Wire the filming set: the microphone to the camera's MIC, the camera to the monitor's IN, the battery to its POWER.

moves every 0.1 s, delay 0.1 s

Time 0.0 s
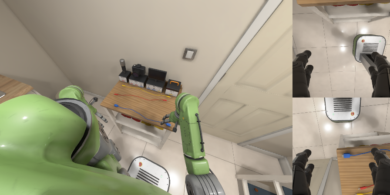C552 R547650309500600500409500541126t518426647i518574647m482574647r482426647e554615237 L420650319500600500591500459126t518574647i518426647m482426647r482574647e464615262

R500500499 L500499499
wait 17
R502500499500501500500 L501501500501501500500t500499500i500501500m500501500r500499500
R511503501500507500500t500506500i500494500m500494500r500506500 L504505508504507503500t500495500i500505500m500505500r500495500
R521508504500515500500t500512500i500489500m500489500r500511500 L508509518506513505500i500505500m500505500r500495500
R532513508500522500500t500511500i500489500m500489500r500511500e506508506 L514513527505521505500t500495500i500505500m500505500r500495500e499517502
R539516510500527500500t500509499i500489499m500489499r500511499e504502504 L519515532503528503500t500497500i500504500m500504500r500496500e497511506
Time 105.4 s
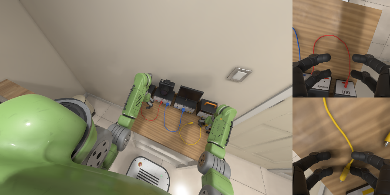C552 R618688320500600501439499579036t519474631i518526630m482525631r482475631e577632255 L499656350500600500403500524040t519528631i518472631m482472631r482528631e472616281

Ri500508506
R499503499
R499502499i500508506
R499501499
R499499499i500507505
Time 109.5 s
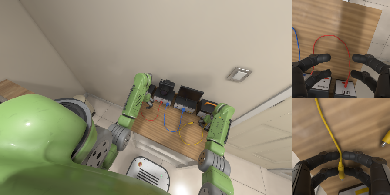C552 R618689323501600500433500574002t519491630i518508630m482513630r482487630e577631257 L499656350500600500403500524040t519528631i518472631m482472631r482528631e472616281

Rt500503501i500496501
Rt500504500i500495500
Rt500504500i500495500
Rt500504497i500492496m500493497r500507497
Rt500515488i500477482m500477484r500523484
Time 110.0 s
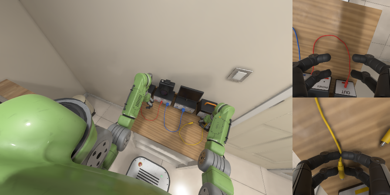C552 R618688323500600500433500574000t519492631i518507631m482513630r482487630e577631257 L499656350500600500403500524040t519528631i518472631m482472631r482528631e472616281

Rt500523478i500466466m500467470r500534470
Rt500525476i500464461m500466466r500535465
Rt500523479i500466464m500466468r500534468
Rt499523481i500467467m500466469r500534469
hold
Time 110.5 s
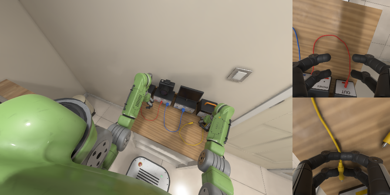C552 R618689322500600500433500574000t520494627i518504627m482510628r482489628e577631257 L499656350500600500403500524040t519528631i518472631m482472631r482528631e472615281

hold
Rt499523479
R500502499i500466465
Rt499523478
hold
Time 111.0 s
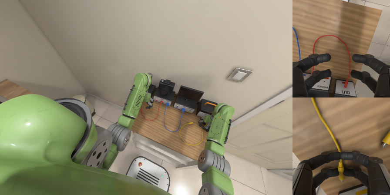C552 R618689323500600500433500574000t519495629i518505629m482510628r482489628e577631257 L499656350500600500403500524040t519528631i518472631m482472631r482528631e472616281

hold
Rt501524479
Rt501524480i500466467
hold
hold
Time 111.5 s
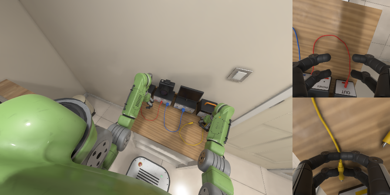C552 R618689322500600500433500574000t519494628i518504628m482510628r482489628e577631257 L499656350500600500403500524040t519528631i518472631m482472631r482528631e472616281

hold
R498494498500495500500
R496487498500490500500i500466466
R496484499500488499500i500466465
R496488500500488500500
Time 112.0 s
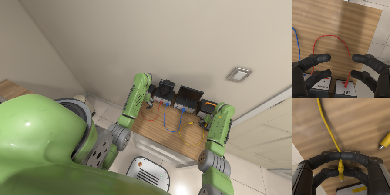C553 R617686322500600500426500567000t519495629i518505629m482510628r482489628e577630256 L499656350500600500403500524040t519528631i518472631m482472631r482528631e472615281

R497491501500488500500
R496494502500489500500
R496495503500489500500
R496495502500489500500
R497495502500489500500
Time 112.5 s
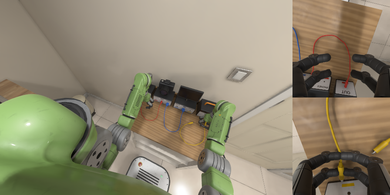C552 R615682323501600500413501548000t519495629i518505629m482510628r482489628e576629257 L499656350500600500403500524040t519528631i518472631m482472631r482528631e472615281

R497495502500491500500
R498496501500494500500
hold
hold
R501499503500502500500
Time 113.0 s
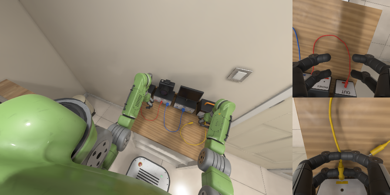C552 R615681324501600500408501540000t519495629i518505629m482510628r482489628e576628258 L499656350500600500403500524040t519528631i518472631m482472631r482528631e472615281

R502499508500503500500
R503499510500503500500
R503499509500502500500
R503499507
R502499506
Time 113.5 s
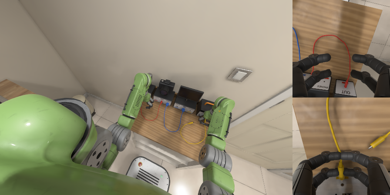C553 R616681328500600499410501543000t519495629i518505629m482510628r482489628e578626261 L499656350500600500403500524040t519528631i518472631m482472631r482528631e472615280

hold
R500499500
hold
hold
R500499501
R501499503
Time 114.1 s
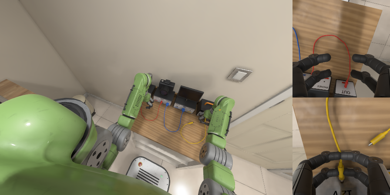C552 R617681330500600500410501543000t519495629i518505629m482510628r482489628e578625263 L499656350500600500403500524040t519528631i518472631m482472631r482528631e472616281

R502499505
R502499505
R502498505
R502498505
R503498506500500500500
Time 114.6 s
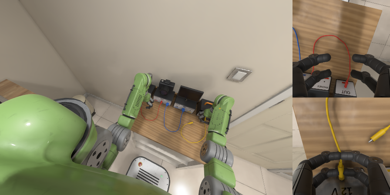C552 R617681332500600499410500544000t519495629i518505629m482510628r482489628e580624265 L499656350500600500403500524040t519528631i518472631m482472631r482528631e472616281

R504498508
R504499508
R504498508
hold
hold
